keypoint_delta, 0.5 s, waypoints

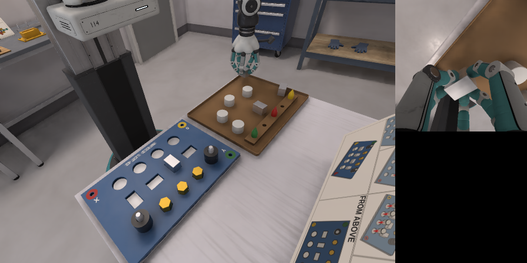R 163 451 805, 1 100 0, -81 0 -58, 22, tips 0 -19 146, 26 -9 145, 7 18 144, -6 18 144, -27 -9 146. Camera 513, -6 71 70, 100 8 0

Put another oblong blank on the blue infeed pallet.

R436469404486501492512501508t500523485i469512480m495471483r504471483l532512479
